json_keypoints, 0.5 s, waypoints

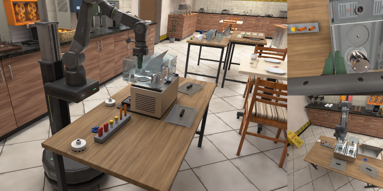R 544 37 327, 0 0 -100, 0 100 0, 3. Base. Camera 1094 -1104 714, -38 83 -42, 90 43 4
{"arm": {"points": [544.1, 36.3, 447.5, 543.8, 25.5, 327.4, 543.7, 48.3, 327.6]}, "base": [0.0, 0.0, 0.000]}

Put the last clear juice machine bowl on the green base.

{"arm": {"points": [543.6, 35.1, 435.5, 543.1, 27.4, 315.3, 543.0, 47.4, 315.7]}, "base": [0.2, -0.1, 0.000]}
